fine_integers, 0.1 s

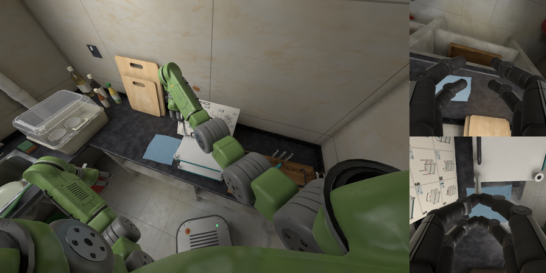R 636 43 319, 0 -1 -100, -90 44 0, 0, tips 18 -4 146, 18 8 146, -18 5 146, -18 -4 146. L 391 436 215, 22 -6 -97, 26 97 0, 32, tips 18 24 147, 18 -24 147, -18 -23 147, -18 24 146. Base. Camera 100 -10 872, 58 -9 -81, -16 -99 0
63618,4294,31894,16656,-26620,84,0,1814,-384,14616,1842,835,14650,-1842,475,14566,-1842,-396,14582,39125,43649,21496,3824,28912,-397,3211,1839,2419,14681,1842,-2392,14700,-1842,-2342,14670,-1842,2380,14641,0,0,0

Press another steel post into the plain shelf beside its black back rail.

63482,4035,32515,16646,-26591,-71,0,1814,865,13466,1842,-1567,12850,-1842,-1625,12867,-1842,1654,12833,39371,43682,21418,3825,28933,-385,3200,1839,2416,14685,1842,-2383,14705,-1842,-2345,14664,-1842,2346,14656,10,4,1
